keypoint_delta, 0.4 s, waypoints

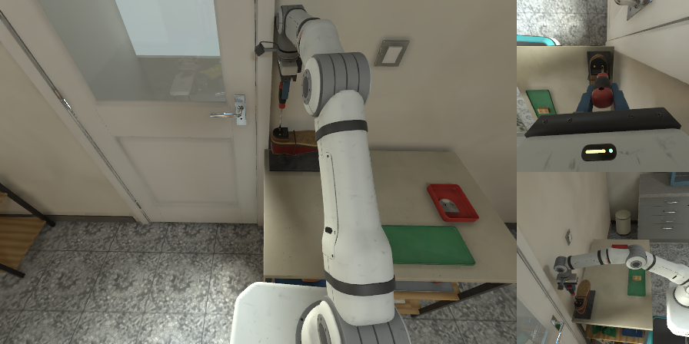R 90 470 749, 0 100 4, -7 -4 100, 31. Base. Head 5 50. Camera 820, 0 77 64, 100 0 0

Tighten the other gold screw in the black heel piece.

R499506498467500520533502477 B500500500 E500499
